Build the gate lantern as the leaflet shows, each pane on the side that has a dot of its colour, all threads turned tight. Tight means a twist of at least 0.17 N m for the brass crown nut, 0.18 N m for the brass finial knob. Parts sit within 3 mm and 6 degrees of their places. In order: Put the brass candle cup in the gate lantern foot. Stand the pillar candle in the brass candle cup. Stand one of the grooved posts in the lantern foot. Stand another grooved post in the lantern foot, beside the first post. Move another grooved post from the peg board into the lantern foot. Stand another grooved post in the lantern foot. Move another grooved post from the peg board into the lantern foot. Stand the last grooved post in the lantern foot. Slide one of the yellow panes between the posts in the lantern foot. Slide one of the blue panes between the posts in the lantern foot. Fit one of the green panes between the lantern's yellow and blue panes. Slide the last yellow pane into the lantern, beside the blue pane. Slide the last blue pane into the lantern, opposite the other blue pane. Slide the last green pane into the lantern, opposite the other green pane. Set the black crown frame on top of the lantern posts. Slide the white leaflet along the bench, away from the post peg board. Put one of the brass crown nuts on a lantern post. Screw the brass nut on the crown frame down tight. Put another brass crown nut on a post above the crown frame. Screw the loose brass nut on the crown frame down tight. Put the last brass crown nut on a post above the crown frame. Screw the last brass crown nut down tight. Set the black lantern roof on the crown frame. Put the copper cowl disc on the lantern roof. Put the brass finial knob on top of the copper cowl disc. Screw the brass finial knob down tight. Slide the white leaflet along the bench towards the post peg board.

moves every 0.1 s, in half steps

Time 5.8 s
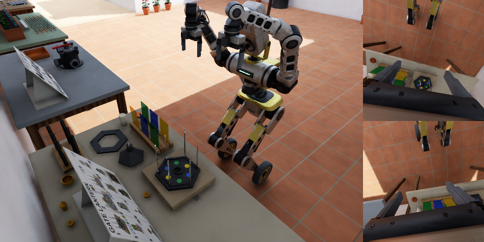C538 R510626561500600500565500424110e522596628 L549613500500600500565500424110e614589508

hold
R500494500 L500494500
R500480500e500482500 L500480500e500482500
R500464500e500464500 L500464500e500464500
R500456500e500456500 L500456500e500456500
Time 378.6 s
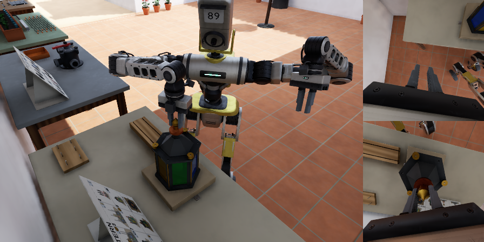C538 R491640424500600500584500445027e437599469 L602623419491592462445527579020e658612472

R500500500500612500500
R500500500500614500500
R500500500500614500500e505478507
R500500500500614500500
R500500500500614500500
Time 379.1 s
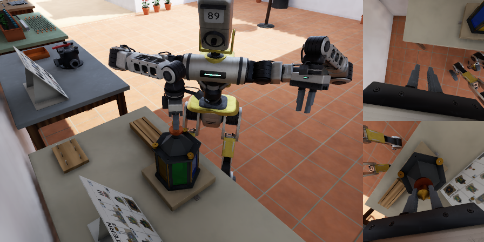C538 R491640424500600500494500400027e438593472 L602623420491592462445527579020e658612472

R500500500500614500500
R500500500500614500500e508476511
R500500500500614500500
R500500500500614500500
R500500500500612500500
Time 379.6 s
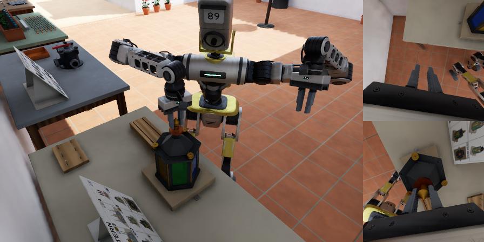C538 R491640424500600500410500456027e439588474 L602623419491592462445527579020e658613472

R500500500500612500500e510474510
R500500500500614500500
R500500500500614500500
R500500500500614500500e514474512
R500500500500614500500
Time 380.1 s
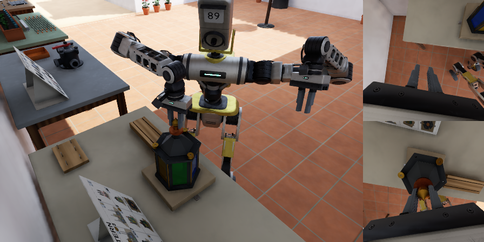C538 R491640424500600500418500557027e442581477 L602623419491592462445527579020e658612472

R500500500500614500500
R500500500500612500500e521472512
R500500500500612500500
R500500500500614500500
R500500500500606500500
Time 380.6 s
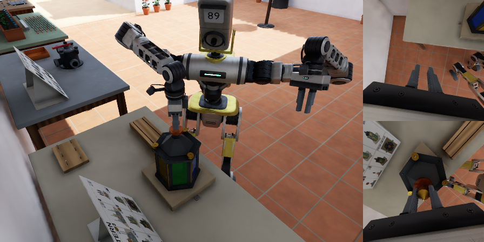C538 R491640424500600500509500600027e448574481 L602623420491592462445527579020e658612472

R500500500500566500500
R500500500500524500500
hold
hold
R500500500500500500511
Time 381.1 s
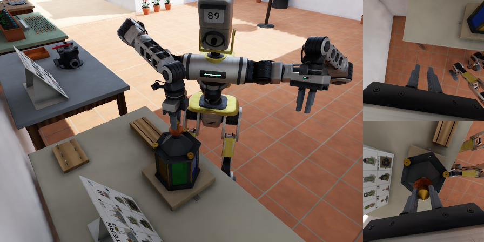C538 R491640424500600500538500593027e449572481 L602623419491592462445527579020e658612472

hold
R500500500500492500500
R500500500500452500500
R500500500500410500500
R500500500500392500500e482524489
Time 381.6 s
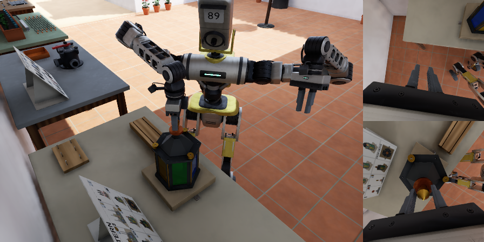C538 R491640424500600500504500600038e447575480 L602623419491592462445527579020e658612472

R500502500500388500500
R500500500500386500500
R500500500500386500500
R500500500500386500500
R500500500500386500500e488520490
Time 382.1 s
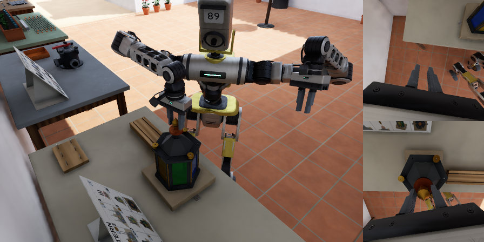C538 R491640424500600500415500553038e442582477 L602623419491592462445527579020e658612472

R500500500500388500500
R500500500500388500500
R500502500500386500500
R500500500500386500500
R500500500500386498500e493518493
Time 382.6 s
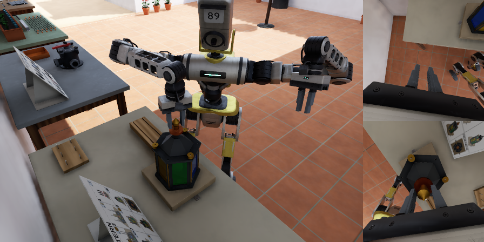C538 R491640424500600500407500462038e439588474 L602623419491592462445527579020e658612472

R500500500500386498500
R500500500500388500500
R500500500500388500500
R500500500500386500500
R500500500500386500500e497516493
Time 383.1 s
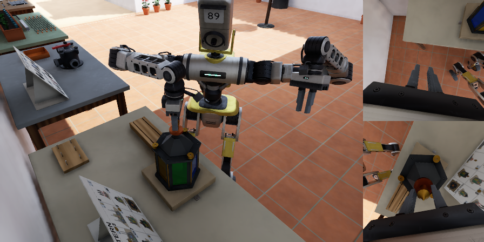C538 R491640424500600500498500400038e437594471 L602623419491592462445527579020e658612472

R500500500500386500500
R500500500500386500500
R500502500500386500500
R500500500500388500500e499514494
R500500500500388500500
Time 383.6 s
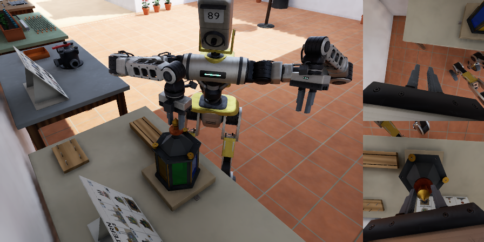C538 R491640424500600500586500449038e437599469 L602623419491592462445527579020e658612472

R500500500500386500500
R500502500500386500500
R500500500500394500500e501510496
R500500500500434500500
R500498500500476500500
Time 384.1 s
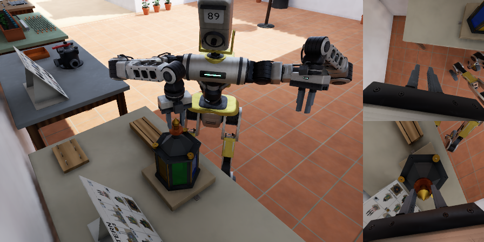C538 R491640424500600500593500537038e436603468 L602623419491592462445527579020e658613472

hold
hold
R502500500500500500462
hold
R500500500
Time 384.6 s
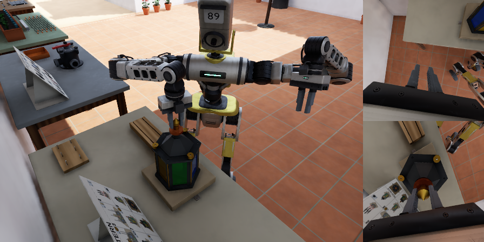C538 R491640424500600500592500539027e437603468 L602623419491592462445527579020e658612472

hold
R500500500500508500500
R500500500500548500500
R500502500500590502500
R500502500500610502500
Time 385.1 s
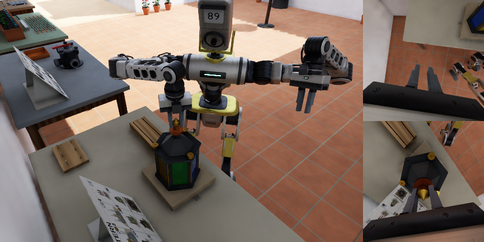C538 R491640424500600500599500516027e437602468 L602623419491592462445527579020e658612472

R500502500500612500500e501480508
R500502500500614500500
R500502500500614500500
R500502500500614500500
R500502500500614500500e503478507
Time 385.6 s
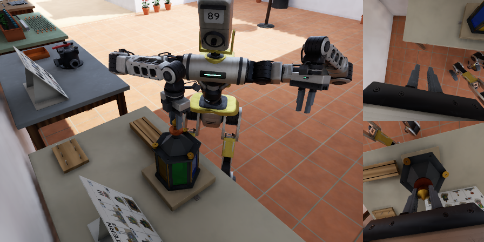C538 R491640424500600500554500416027e437597470 L602623420491592462445527579020e658613472

R500502500502614500500
R500502500502614500500
R500502500502612500500
R500502500500612500500e508476509
R500502500502614500500
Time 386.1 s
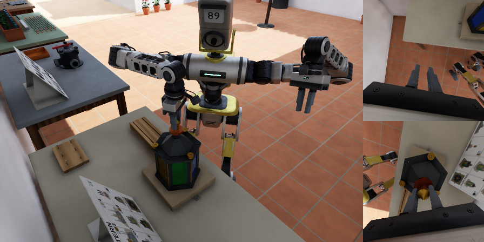C538 R491640424500600500454500411027e438591473 L602623420491592462445527579020e658612472

R500502500502614500500
R500502500500614500500
R500500500500614500500e510476510
R500502500502614500500
R500502500502614500500
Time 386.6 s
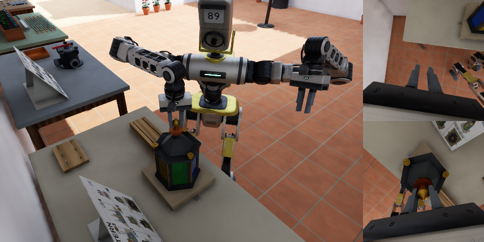C538 R491640424500600500400500497027e440586475 L602623420491592462445527579020e658612472

R500502500500614500500e514474510
R500502500500614500500
R500502500500614500500
R500502500500612500500
R500502500500612500500e521470512
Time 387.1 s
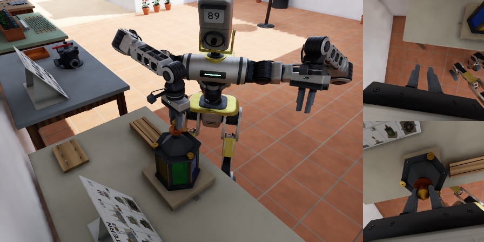C538 R491640424500600500448500586027e444579478 L602623420491592462445527579020e658612472

R500502500500614500500
R500502500500614500500
R500502500500606500500
R500502500500566500500
R500500500500524500500
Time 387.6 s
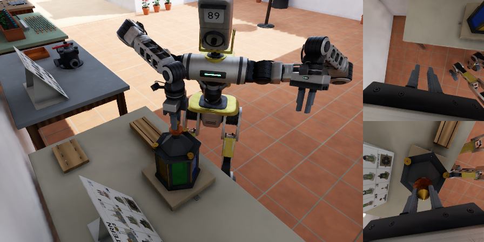C538 R491640424500600500536500593027e449572481 L602623420491592462445527579020e658612472

hold
hold
R500500500500500500511
hold
hold
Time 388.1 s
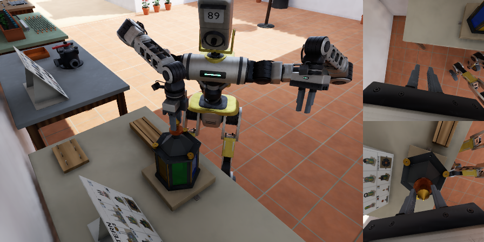C538 R491640424500600500538500592038e449572481 L602623419491592462445527579020e658612472

hold
R500500500500492500500
R500500500500452500500
R500500500500410500500
R500502500500390500500e482524489
